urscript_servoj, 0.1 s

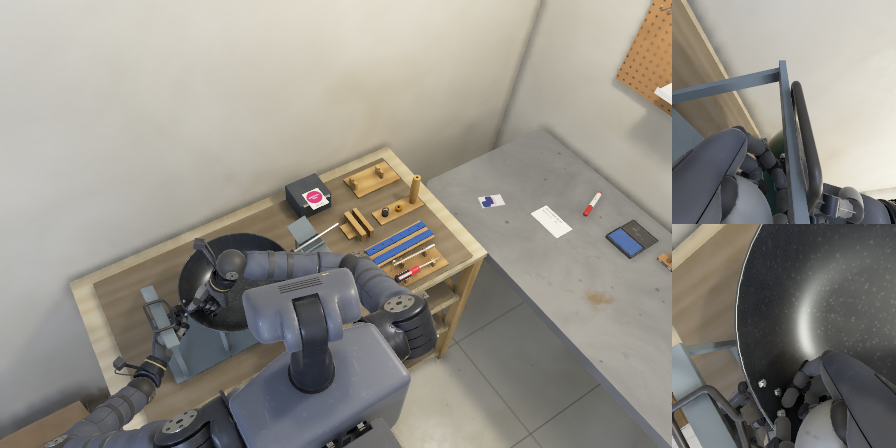R joints 53 14 -66 92 56 -74 134, 510 113 180, -11 86 -49, 41 -41 -81, 3, tips 18 34 106, 19 60 108, 7 44 68, -10 41 60, -22 41 54. L joints 45 48 -96 82 52 50 121, 513 117 176, 2 -92 38, -96 8 25, 0, tips 17 -37 106, 19 -54 108, 7 -44 66, -10 -42 59, -21 -41 54. Torso joints 774. Base. Camera -295 183 1478, 52 -34 -78, -52 -85 2
servoj([0.9203, 0.2476, -1.1511, 1.5990, 0.9695, -1.2895, 2.3441]) # right
rq_move(247) # right
set_thumb([0.018, 0.034, 0.106]) # right
set_index([0.019, 0.060, 0.108]) # right
set_middle([0.007, 0.044, 0.068]) # right
set_ring([-0.010, 0.041, 0.060]) # right
set_little([-0.022, 0.041, 0.054]) # right
servoj([0.7888, 0.8313, -1.6750, 1.4247, 0.9147, 0.8714, 2.1159]) # left
rq_move(255) # left
set_thumb([0.017, -0.037, 0.106]) # left
set_index([0.019, -0.054, 0.108]) # left
set_middle([0.007, -0.044, 0.066]) # left
set_ring([-0.010, -0.042, 0.059]) # left
set_little([-0.021, -0.041, 0.054]) # left
set_torso([0.774])
set_base([0.000, 0.000, 0.0000])

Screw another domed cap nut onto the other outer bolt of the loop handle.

servoj([0.9103, 0.2578, -1.1630, 1.6172, 0.9295, -1.2471, 2.3094]) # right
rq_move(246) # right
set_thumb([0.018, 0.034, 0.107]) # right
set_index([0.018, 0.061, 0.108]) # right
set_middle([0.007, 0.044, 0.073]) # right
set_ring([-0.010, 0.041, 0.062]) # right
set_little([-0.021, 0.039, 0.057]) # right
set_thumb([0.018, -0.040, 0.105]) # left
set_index([0.019, -0.051, 0.107]) # left
set_middle([0.007, -0.044, 0.067]) # left
set_ring([-0.010, -0.042, 0.060]) # left
set_little([-0.021, -0.040, 0.054]) # left
